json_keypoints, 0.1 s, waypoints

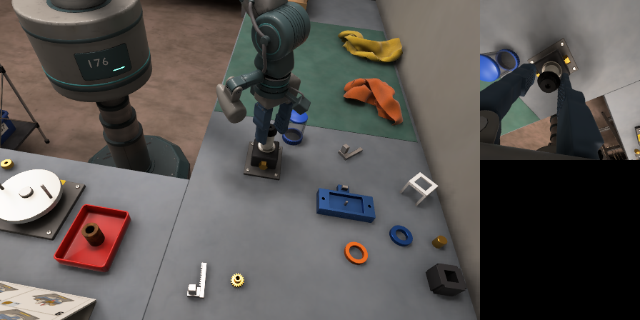R 655 236 902, 0 0 -100, 9 -100 0, 42. Camera 1029 -79 1390, -53 36 -77, 50 86 6
{"arm": {"points": [654.6, 235.9, 1021.6, 652.0, 266.6, 901.5, 657.5, 205.0, 901.6]}}

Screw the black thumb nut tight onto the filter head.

{"arm": {"points": [655.5, 236.0, 1022.0, 653.2, 266.3, 901.8, 658.2, 204.7, 902.1]}}
